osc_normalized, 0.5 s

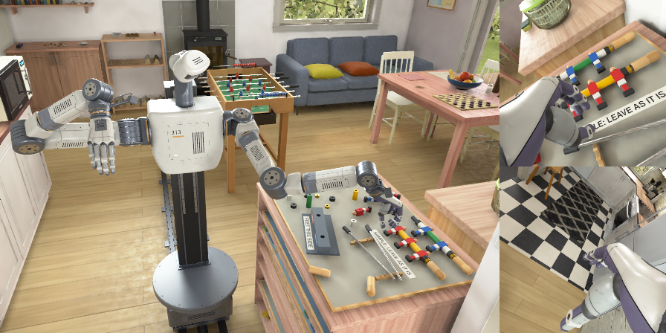R 360 -270 355, 0 0 -100, 100 0 0, 96, tips 15 -12 123, 21 106 124, 4 106 125, -13 107 122, -28 104 102. L 583 643 104, 16 -4 -99, 0 -100 4, 24, tips 15 -28 124, 23 -67 125, 6 -66 125, -10 -40 66, -21 -39 60. Base. Camera 1472 -126 932, -84 24 -49, 26 97 2

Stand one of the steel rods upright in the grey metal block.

[0.000, 0.000, 0.000, 0.000, 0.000, 0.000, -1.00, 0.000, 0.000, 0.000, 0.000, 0.000, 0.000, 0.000, 0.000, 0.000, 0.000, 0.000, 0.000, 0.000, 0.000, 0.000, 0.119, -0.174, 0.140, 0.073, 0.207, -0.158, 0.49, 0.000, 0.000, 0.000, 0.000, 0.000, 0.000, 0.000, 0.000, 0.000, 0.000, 0.000, 0.000, 0.000, 0.000, 0.000, 0.000, 0.000, 0.000]
